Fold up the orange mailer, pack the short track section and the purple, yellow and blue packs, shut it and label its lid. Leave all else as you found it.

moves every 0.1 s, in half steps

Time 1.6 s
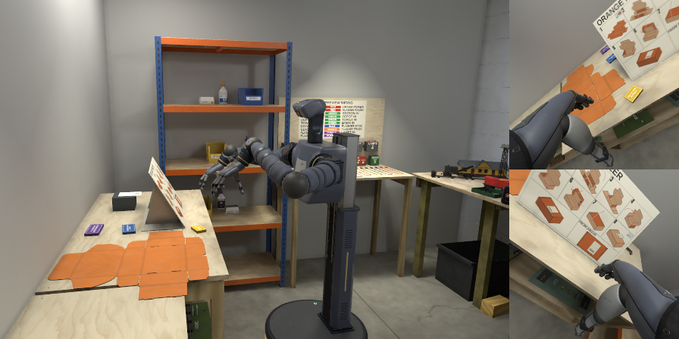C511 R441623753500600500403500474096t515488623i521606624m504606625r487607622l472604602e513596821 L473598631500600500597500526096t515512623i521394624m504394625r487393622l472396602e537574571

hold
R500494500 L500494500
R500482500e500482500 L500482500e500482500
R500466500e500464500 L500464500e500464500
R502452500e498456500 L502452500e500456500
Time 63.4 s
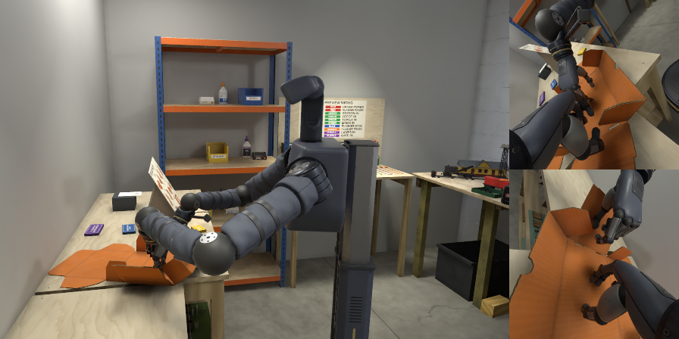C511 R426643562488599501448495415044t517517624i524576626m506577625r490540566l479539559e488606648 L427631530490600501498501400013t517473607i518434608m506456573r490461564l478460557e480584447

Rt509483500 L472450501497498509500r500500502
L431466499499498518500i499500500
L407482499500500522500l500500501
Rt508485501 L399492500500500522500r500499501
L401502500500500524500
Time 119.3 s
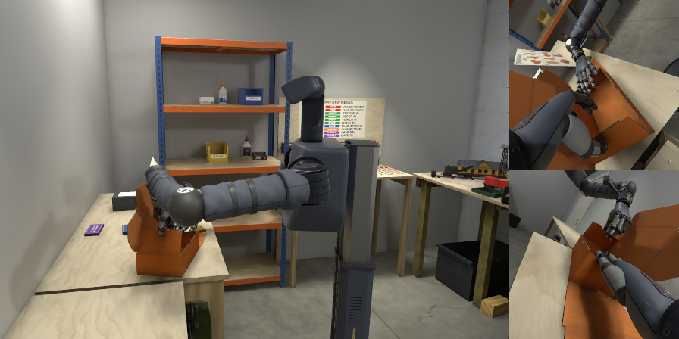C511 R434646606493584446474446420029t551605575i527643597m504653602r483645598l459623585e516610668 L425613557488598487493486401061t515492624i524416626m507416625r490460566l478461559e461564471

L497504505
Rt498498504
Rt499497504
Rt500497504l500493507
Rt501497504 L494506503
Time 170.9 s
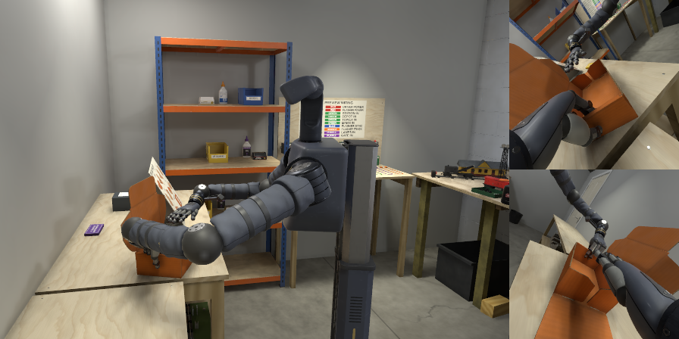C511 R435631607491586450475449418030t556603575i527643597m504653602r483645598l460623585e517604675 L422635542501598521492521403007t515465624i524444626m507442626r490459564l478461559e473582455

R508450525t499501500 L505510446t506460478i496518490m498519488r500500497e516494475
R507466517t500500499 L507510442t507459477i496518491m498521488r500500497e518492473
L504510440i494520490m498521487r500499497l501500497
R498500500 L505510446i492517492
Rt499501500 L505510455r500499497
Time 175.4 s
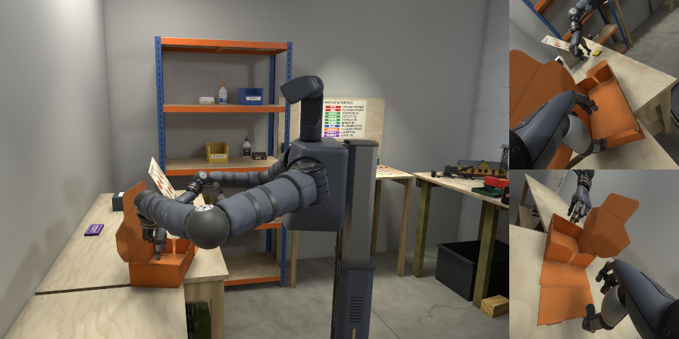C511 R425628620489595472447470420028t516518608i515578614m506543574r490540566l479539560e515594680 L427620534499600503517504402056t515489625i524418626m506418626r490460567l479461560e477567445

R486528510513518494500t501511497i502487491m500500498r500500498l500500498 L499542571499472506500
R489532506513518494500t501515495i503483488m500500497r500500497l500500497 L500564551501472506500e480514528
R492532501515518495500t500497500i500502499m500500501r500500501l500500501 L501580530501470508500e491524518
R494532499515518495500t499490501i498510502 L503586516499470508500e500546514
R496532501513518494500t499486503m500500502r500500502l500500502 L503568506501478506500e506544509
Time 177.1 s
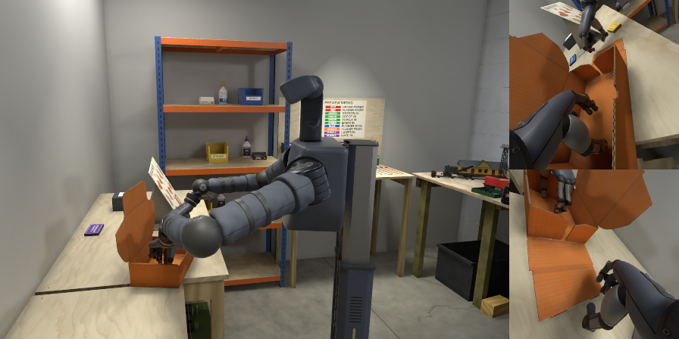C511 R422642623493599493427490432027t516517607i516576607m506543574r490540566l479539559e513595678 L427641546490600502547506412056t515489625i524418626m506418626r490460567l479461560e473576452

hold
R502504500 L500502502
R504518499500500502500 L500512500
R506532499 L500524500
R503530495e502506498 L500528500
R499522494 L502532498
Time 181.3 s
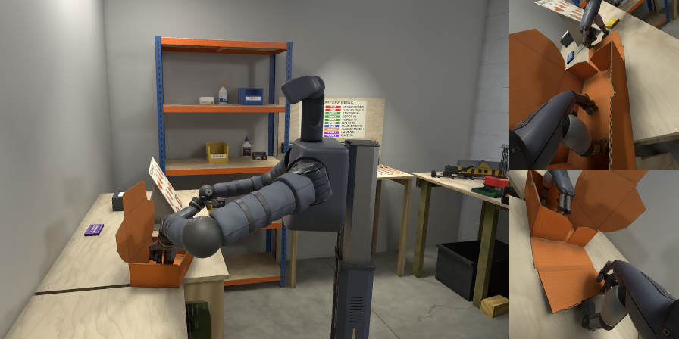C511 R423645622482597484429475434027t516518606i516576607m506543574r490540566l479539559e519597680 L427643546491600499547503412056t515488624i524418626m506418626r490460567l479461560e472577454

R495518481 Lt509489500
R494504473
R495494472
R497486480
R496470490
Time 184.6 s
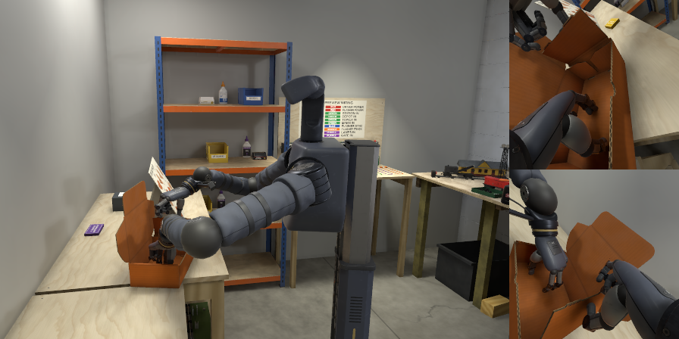C511 R421610581472593475432462437027t515517606i516576607m506543574r490540566l479539559e500600667 L427643546491600499547503412055t515488624i524418626m506418626r490460567l479461560e472577454

R498454587
R496468549t501500500
hold
R494504501
hold
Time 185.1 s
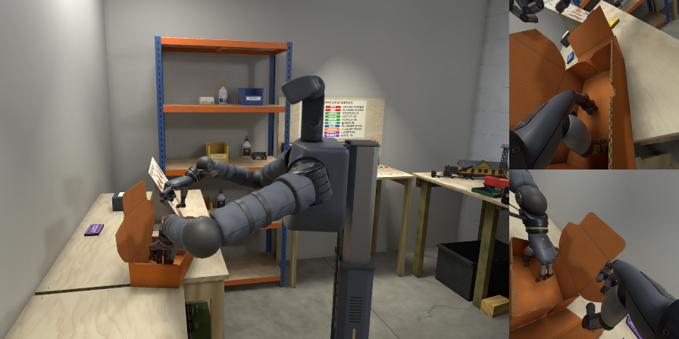C511 R422603593472592474432462437027t516517606i516576607m506543574r490540566l479539559e504594674 L427643546491600499547503412056t515488624i524418626m506418626r490460567l479461560e472577454

Ri500501501
Rt500498504i500504506m500500504
Rt503491512i501513514m499505522
Rt500481517i503522516m498529544
Rt498475513i506522511m499552545
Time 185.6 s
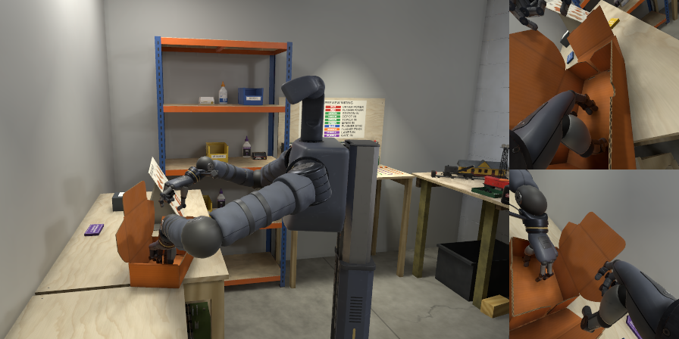C511 R422603593472592474432462437045t518509618i517590621m505548597r490540566l479539559e504594674 L427643546491600499547503412056t515489624i524418626m506418626r490460567l479461560e472577454

Rt498480505i506515503m500553528 Lt508489501
Rt498489500i505506500m502539508
Rt499495499i503502499m502519500
hold
hold
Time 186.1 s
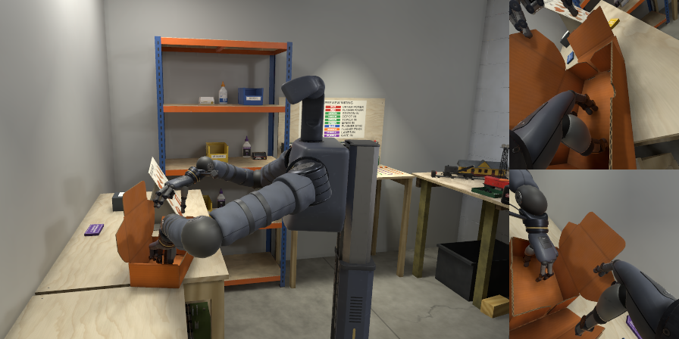C511 R422603593472592474432462437096t515488623i524605624m506606625r490540566l479539559e504594674 L427643546491600499547503412056t515489625i524418626m506418626r490460567l479461560e472577454

R503502530500496500500t500505501i500492501m500494500
R510504561500488500500t500512501i500483501m500487500 Lt509488500
R510506575498472500500t500512501m500487500 Lt508489499
R508510574494458501500t500513500i500487500m500488500
R506514572492454501500t500511500i500494500m500489500
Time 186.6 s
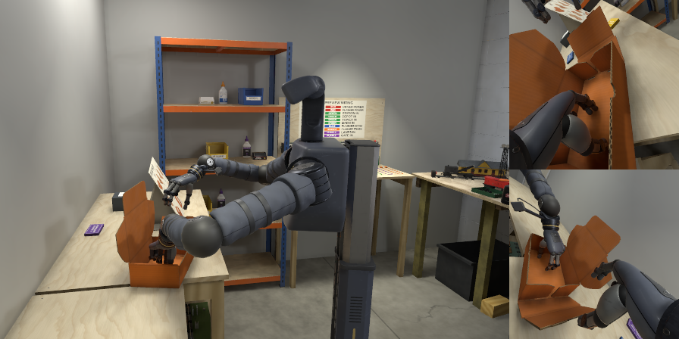C511 R425604607477592468446460426075t515501624i524588625m507593625r490540566l479539559e512589681 L427643546491600499547503412056t515489625i524418626m506418626r490460567l479461560e472577454

R507520568494452501500t500506500i500495500m500496500
R506532564494450501500t501521499i499489500m500490499r500501498l500500498
R503546556494450501500t500505500i500497500m500498500r500501500l500500501
R499560541494450501500t501518498i499492500m500490499r500501498l500500499
R496562525494454501500t500492500i500506500m500502501r500500501l500500501
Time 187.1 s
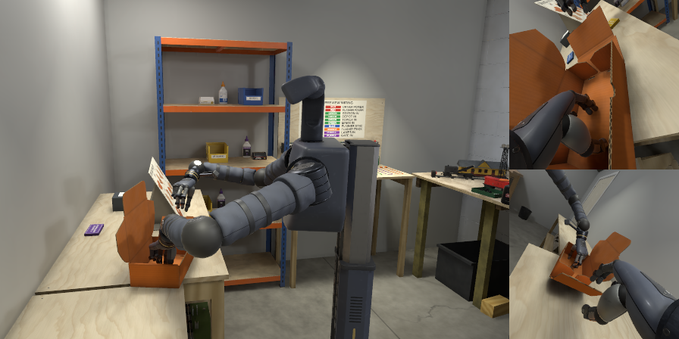C511 R428613623492589455485454412049t515517624i524579625m507582625r490541565l479539559e508593677 L427643546491600499547503412056t515489624i524418626m506418626r490460567l479461560e472577454

R496542511498470498500
R494518503
hold
R496504501500500500500
hold
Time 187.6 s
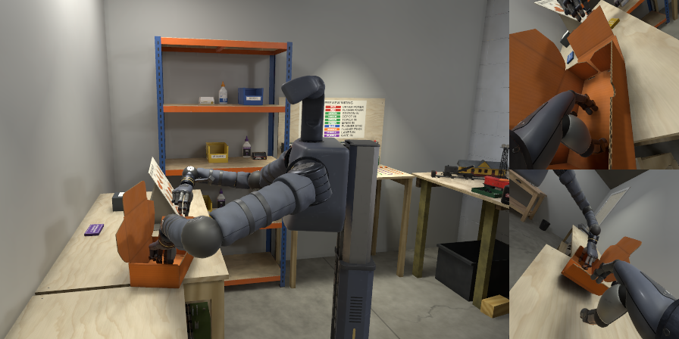C511 R428618624498588453497453412060t515510624i523584625m507584626r490540566l479539559e503595673 L427643546491600499547503412056t515489624i524418626m506418626r490460567l479461560e472577454

hold
R492536489
R492562475500500498500
R493542469497500496500
R493506467494500499500
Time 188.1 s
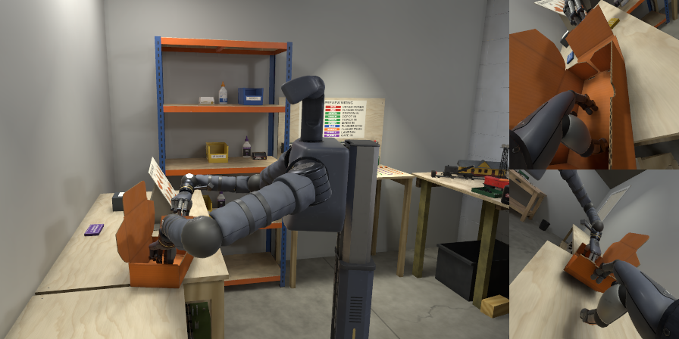C511 R428626620499588452496452412060t515510624i523584625m507584626r490540566l479539559e503599670 L427643546491600499547503412056t515489624i524418626m506418626r490460567l479461560e472577454

R495486468492500501500
R495484468490500500500
R495484454488500500500e494508489
R494486436484500501500e493514483 Lt509488500
R494496426482500499500e492524475
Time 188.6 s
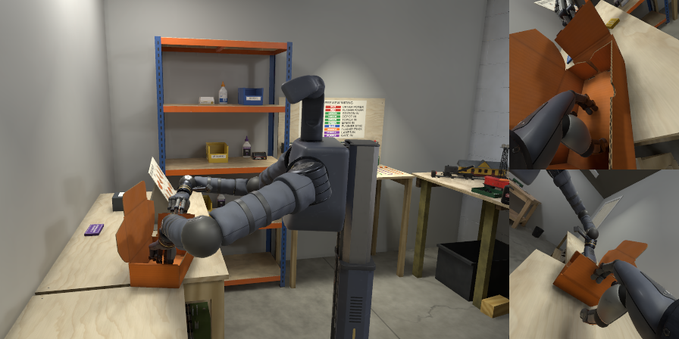C511 R427621607498582443497443418060t515510624i523584625m507584626r490540566l479539559e502601667 L427643546491600499547503412056t515489624i524418626m506418626r490460567l479461560e472577454

R493506420482500499500
R492516424486500500500
R492526428490500500500
R493532434500500500500
R494532440510500500500t500501500i500499500m500499500
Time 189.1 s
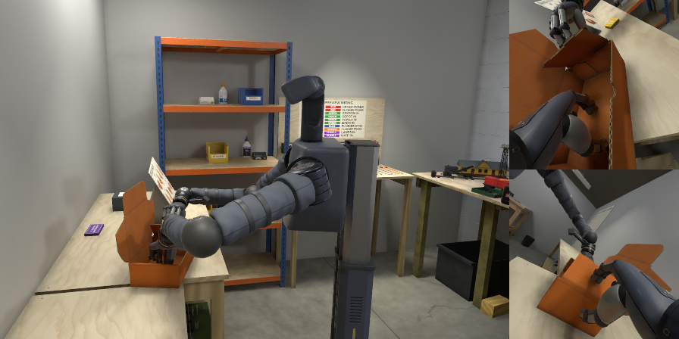C511 R427624587498576435497435424059t515510624i523584625m506582625r490540566l479539559e499609657 L427643546491600499547503412056t515489624i524418626m506418626r490460567l479461560e472577454

R495524454526500500500
R494516466540500497500t500502500i500499500
R492512479544500499500i500498500m500499500e467458509
R493514483544500499500t500504500i500496500m500496500
R494516489540502497500t500513499i500494500m500494499
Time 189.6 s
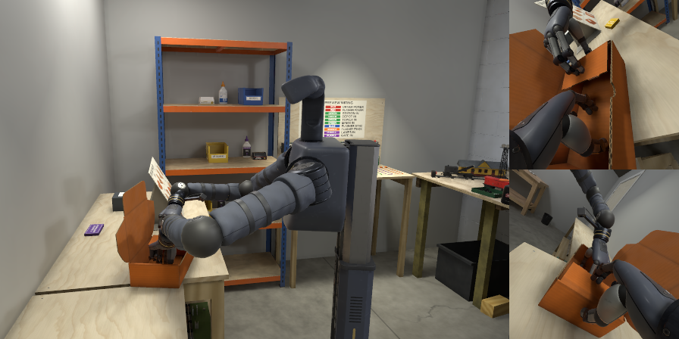C511 R426629579499593464497464407056t515511624i523582625m507582625r490540566l479539559e492602657 L427643546491600499547503412056t515489624i524418626m506418626r490460567l479461560e472577454

R497518494534500498500t500513499i500495500r500500498l500500498
R496520499532500499500t500508500i500498500r500500497
R496520499532500497500i500498500
R496520501534500498500t501503500
R494518503534500498500t501505500i500496500m500496501
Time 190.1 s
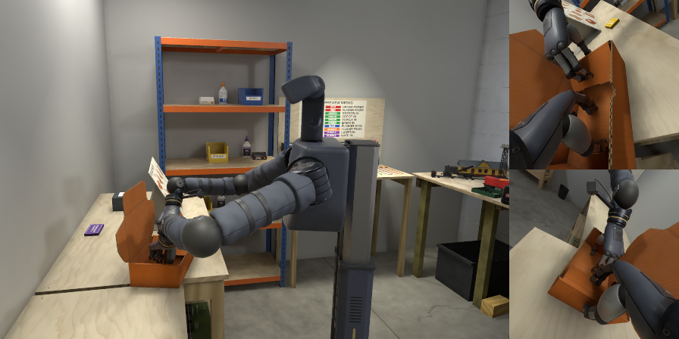C511 R427633579500600496496496400044t515518624i523577625m507578624r490540563l478539557e485595654 L427643546491600499547503412056t515489624i524418626m506418626r490460567l479461560e472577454

R494516503526500498500t501505500i500496500
R494514503516500499500t500505499m500497500
R496512503516500499500t500506499i500497499m500496499 Lt508489500
R496514501520500499500
R494514499520500499500i500497500m500496500
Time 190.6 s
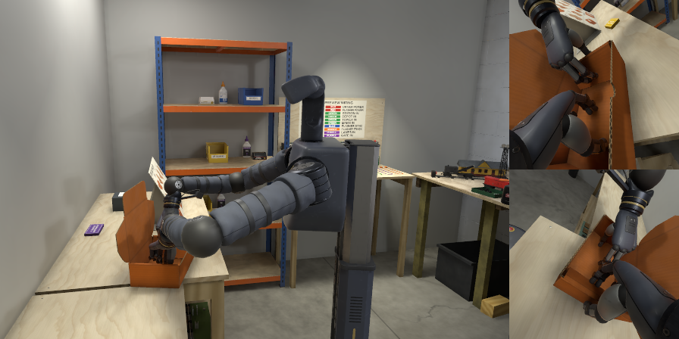C511 R426636580500599516496516401034t516524624i523573624m507573624r490540563l478539557e480592651 L427643546491600499547503412056t515489624i524418626m506418626r490460567l479461560e472577454

R496512501518500499500t500504499
R496508501512500498500t500506499i500498500m500497500l501500499
Rt500508499i500497500m500497500
R494504503496500499500t501509499i500496499m500496499
R495502507490500500500t501510499m499495499r500501499l500501499
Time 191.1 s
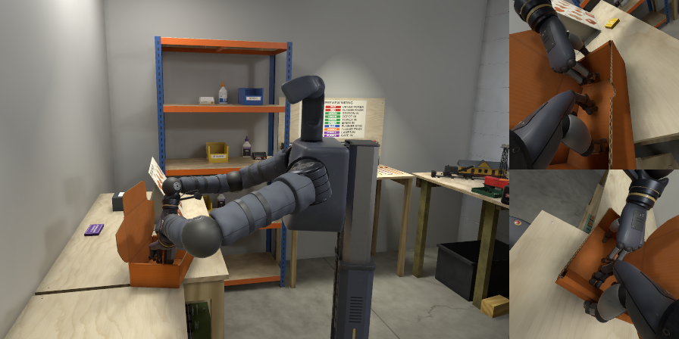C511 R426637581501597523496524403030t515526623i523570625m507571625r490540563l479539557e478591649 L427643546491600499547503412056t515489625i524418626m506418626r490460567l479461560e472577454

R495500507488500500500t501511498i500495499m499494499
R495498505488500500500t501511498i499494500m500494499 Lt508489500
R495498505486500500500t501511497i499493499m500493498r500500499
R497498505484500501500t501513497i499493499m500493498l500500499
R497498505482500501500t501514496i499492498m500493498
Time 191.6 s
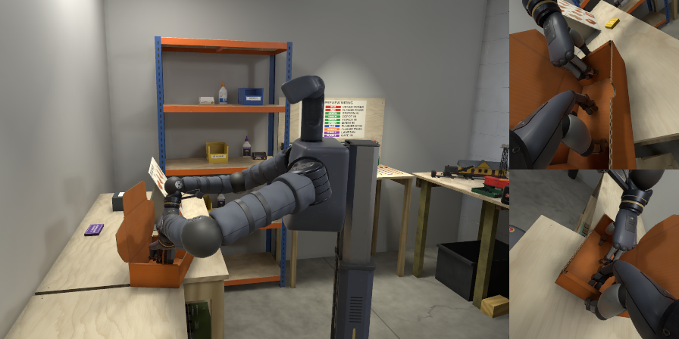C511 R426636582500599511496511401020t516531623i523566625m506566624r490541561l479540556e482593653 L427643546491600499547503412056t515489625i524418626m506418626r490460567l479461560e472577454

R497498505482500499500t501515496m500494499
R495496507482500499500t501516495i500493498m500493498r500500499
R495496507480500501500t501517494i500492498m499492497
R495496507480500501500t501518494i499490498m499490497
R495496507480500499500t501519493m499490496r500501499l501500499e517506516 Lt508489500
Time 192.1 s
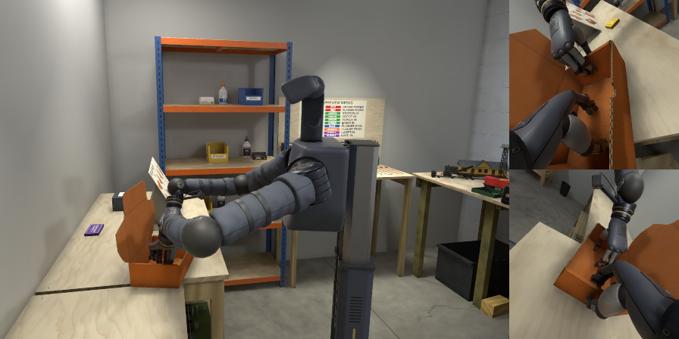C511 R426635583500600493496493400016t516534623i524564625m506564624r490541560l478540555e487597656 L427643546491600499547503412056t515489625i524418626m506418626r490460567l479461560e472577454

R495496507480500499500t502520493i499489497m500489496
R495496507480500501500t502522492i499488496m500488495
R497496505488500500500t502523491i499487496
R496496503t502524490i498486495m499486494r499500499
Rt502525490i498485495l500501499
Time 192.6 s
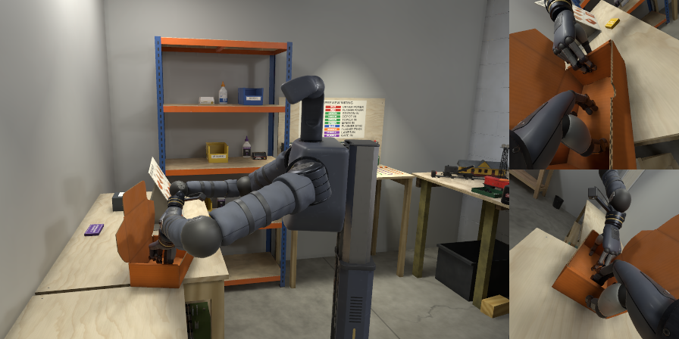C511 R426635583500598480497480402014t516535623i524563625m506563625r490542560l479540554e490599658 L427643546491600499547503412056t515489625i524418626m506418626r490460567l479461560e472577454

hold
R496498503498500500500t503527488i497484494m499484493
Rt503528487r500501499
R496498499504500499500 Lt508490500
R495498495514500500500t503530486i498483493m500483491l500500499
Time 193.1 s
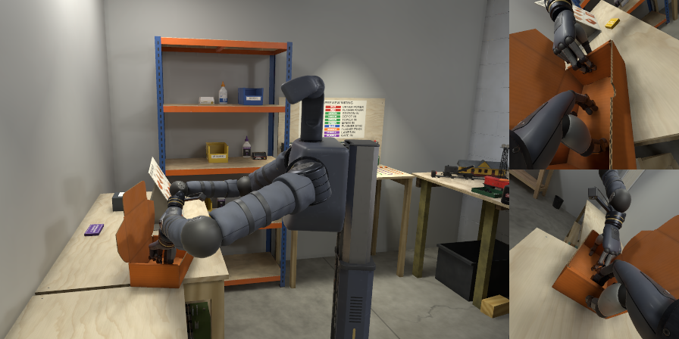C511 R426635583499598481497481402013t515535623i523563625m506563625r490542558l478541553e490598658 L427643546491600499547503412056t515489625i524418626m506418626r490460567l479461560e472577454

R495500493520500499500
R497502492520500499500t504533484i498482493m499483491r500500499 Lt508490500
R496506490524500498500 Lt508490499
R496510490532500497500t504536482
R496514490536500498500t504538481i496484494
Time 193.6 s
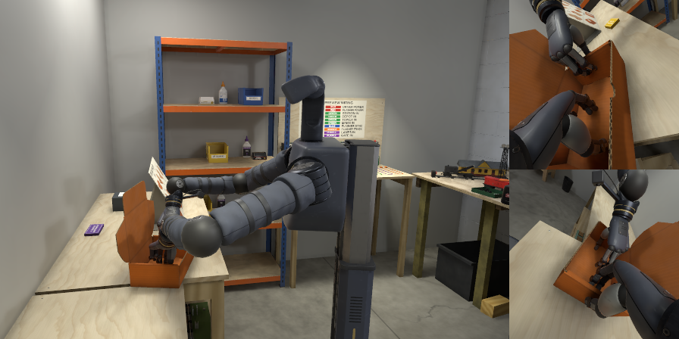C511 R426635582500600503496503400013t516532624i525560624m505561623r490542557l478541552e484594654 L427643546491600499547503412056t515489624i524418626m506418626r490460567l479461560e472577454

R497518492538500498500t505540479m500484493r500501499l500501499
R496518499528500497500t505543477 Lt508490500
R496516503
R495512507502502498500
R495510509494502499500
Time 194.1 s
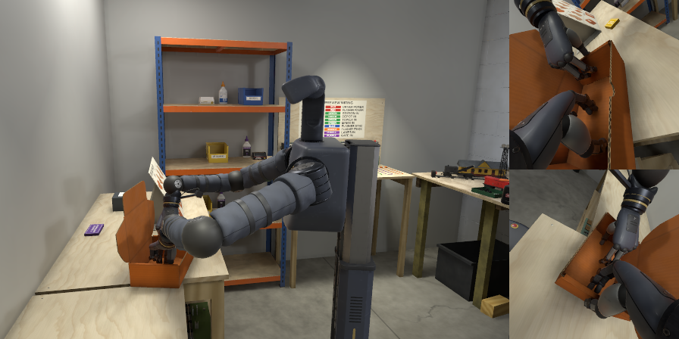C511 R426635581500598518497518402014t515529625i523558623m505559622r490543557l478542551e480591651 L427643546491600499547503412055t515488624i524418626m506418626r490460567l479461560e472577454

R496510511492500499500t505546475r500500499
R495508509489500498500 Lt509491501
R495508509488500498500
R495506509486500498500
R495504509486502498500i498484494
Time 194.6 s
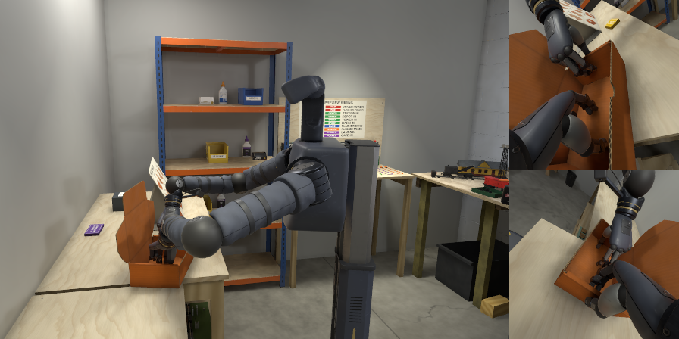C511 R426635582500600504497504400013t515532624i523560624m505560623r490543556l478542551e484594654 L427643546491600499547503412056t515489624i524418626m506418626r490460567l479461560e472577454

R495504507484502499500
R497502507484500501500
R497500507482500501500t505541477i497482492m500482492
R495500507482500499500
R495498505480500499500
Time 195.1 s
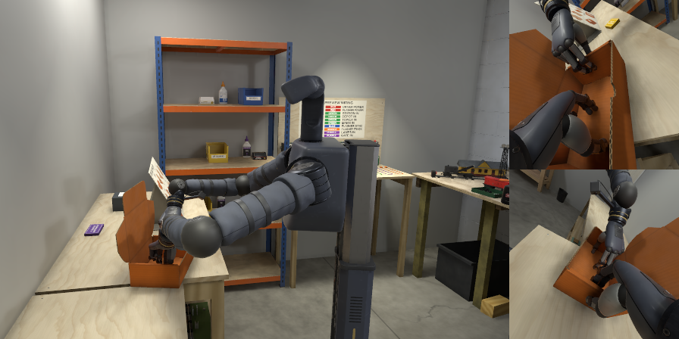C511 R427635583500599486497486401011t514535623i522561625m504561625r490543556l478542551e489598657 L427643546491600499547503412056t515489624i524418626m506418626r490460567l479461560e472577454

R495498505484502501500i498480492m501481490
hold
hold
R495496497t506538478i498484493m504483491 Lt508489500
hold
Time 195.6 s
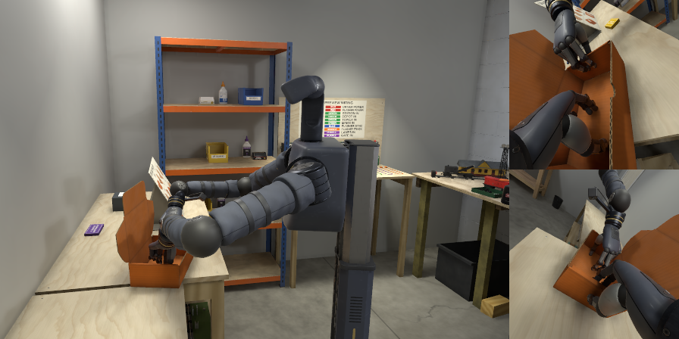C511 R427635584499598480496480402004t514538622i522556624m502557623r490543556l478542551e491599658 L427643546491600499547503412056t515489625i524418626m506418626r490460567l479461560e472577454

R495504497t504531485i499487495m503486493
R497516494t502525488i499490496m499491496
R497526494t501522491i499492497m498494498
R497534494t501519493i499493498
R497540494t503516494i500494498e502506498
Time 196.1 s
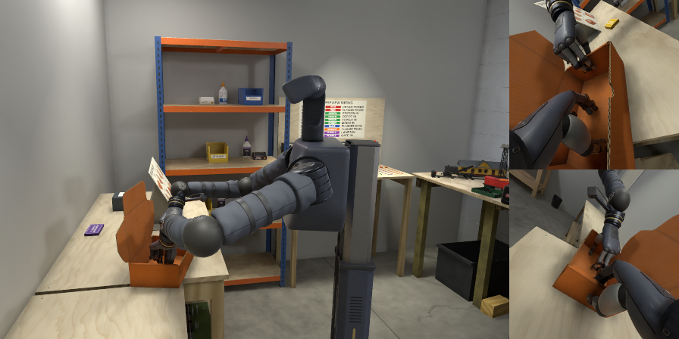C511 R426635584498598479496479402004t515538623i522557624m506557624r490543556l478542551e491600658 L427643546490600499546503412056t514488624i524418626m506418626r490460567l479461560e472577454

R497546496501498496500t502515495m499494498 Lt510490500
R497546496t502514495i499495498m499495498 Lt511490500
Rt502513496
Ri499496498m500496498
Rt501512496
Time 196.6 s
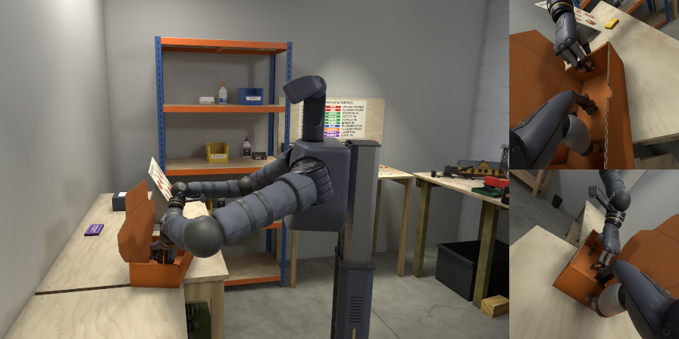C511 R426636584497598478497478402005t515537623i523557624m506557624r490543556l478542551e491599658 L428643546490599499546504412055t513488624i524418626m506418626r490460567l479461560e472577454

Lt512491500
Rt501512496i499496499
Rt501511497
R497528496t501506499i500498500m500498500
R497506496t499500500i501500500m500501500 Lt512492500
R497496496t500499500i500502500m500502500
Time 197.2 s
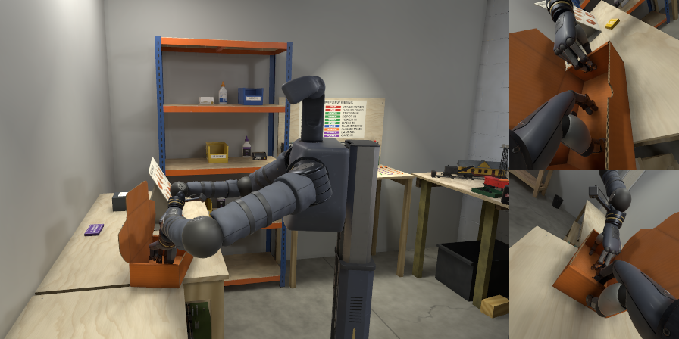C511 R426635584498598479497479402008t515535624i524557624m506558624r490543556l478542551e490599659 L427643546490600499547503412056t515489625i524418626m506418626r490460567l479461560e472577454

R497496496t500498500i500503500m500503500
Rt500498500i500504500m500504500
Rt500497499i500505500m500505500r500499502l500499501
R500488500504500499500t500492500i500509501m500509501r500500503l501498503 Lt509492500
R502462502510500498500t501481500i500517501m500516501r500499503l500499502
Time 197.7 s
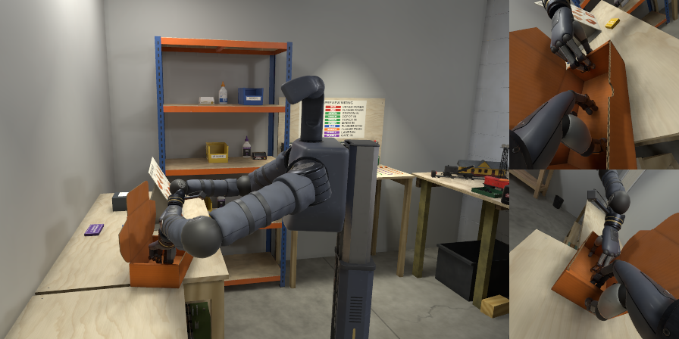C511 R427632583499598481497481402023t515528624i523566625m506566625r490543558l478540553e490598659 L427643546491600499547503412056t516489624i524418626m506418626r490460567l479461560e472577454

R502452502514504498500t500481501i500518501m500518501r500498507l501499505
R502458502516508497500 Lt508492500
R505468503516510497500t500495500
R505470505516512497500i500502500r500500502l500500502
R499468529502524489500r500500502l500500502
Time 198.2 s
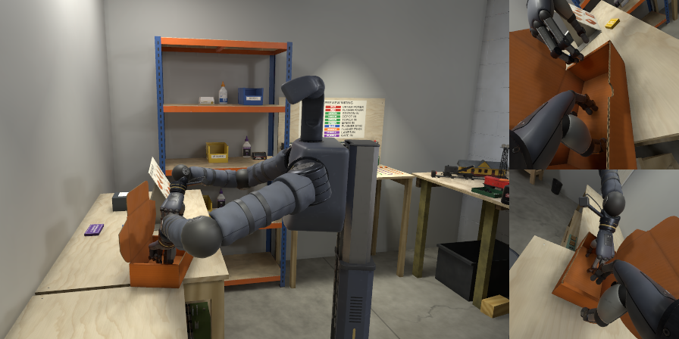C511 R429620585500600495487495401055t515512624i523582626m506582625r490540565l478540558e487591661 L427643546491600499547503412056t516489624i524418626m506418626r490460567l479461560e472577454

R489464567482542479500 Lt508492500
R481466592469554471500
R476468599467558469500l500499501 Lt507492500
R467470595467558469500e550488546
R458470588467558469500
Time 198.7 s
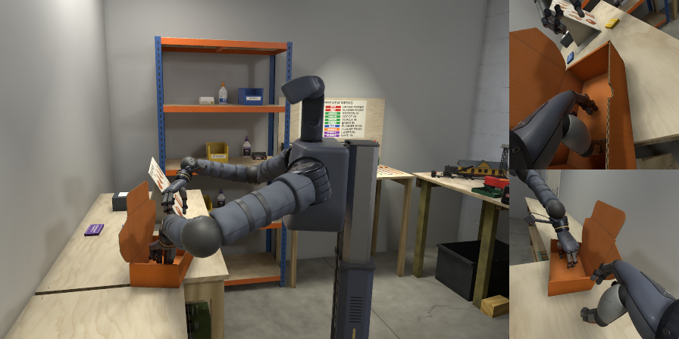C511 R424610608516591462436480426055t515512624i523582626m506582625r490540566l478539560e499588674 L427643546491600499547503412056t515489624i524418626m506418626r490460567l479461560e472577454

R438480569466558467500l501500500
R418496546466558467500
R404506520467558469500
R400512498467558471500
R406516473469558471500
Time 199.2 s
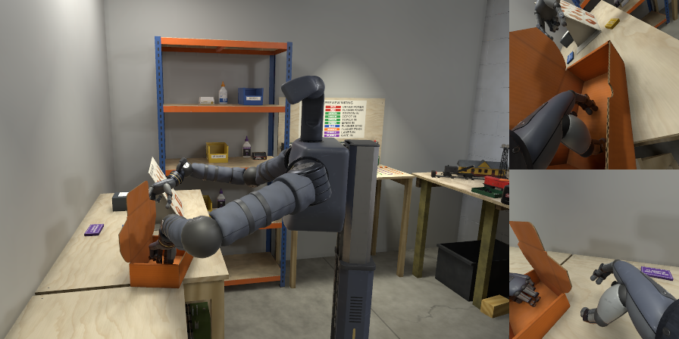C511 R402608614509568428403489477055t515512624i523582626m506582625r490540566l479539560e498590672 L427643546491600499547503412056t515489624i524418626m506418626r490460567l479461560e472577454

R417518451469560469500
R444512454476544478500e483504483
R474506476489520492500e493498495
R491504493
hold
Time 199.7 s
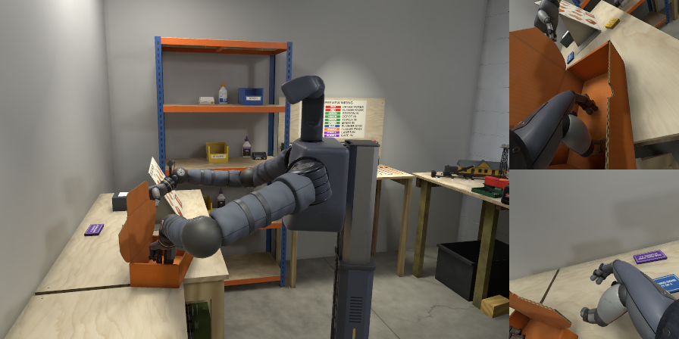C511 R392609607497557418400500503055t515512624i523582626m506582625r490540566l479539560e494591668 L427643546491600499547503412056t515489624i524418626m506418626r490460567l479461560e472577454

hold
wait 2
R496506499
hold
hold
R495504495
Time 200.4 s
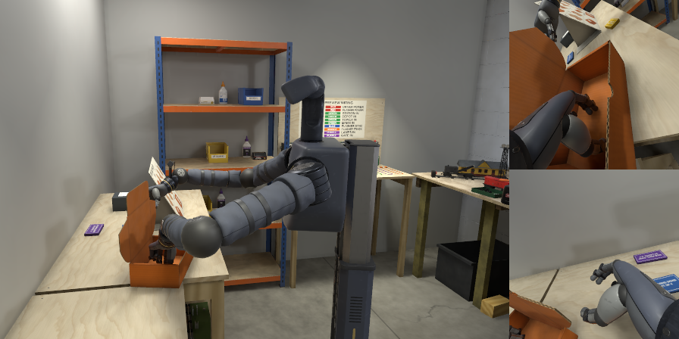C511 R392609607497557418400500503055t515512624i523582626m506582625r490540566l479539560e494591668 L427643546491600499547503412056t515489624i524418626m506418626r490460567l479461560e472577454

R493508467
R495512442
R508510452 Lt508491501
R525506478
R539506492
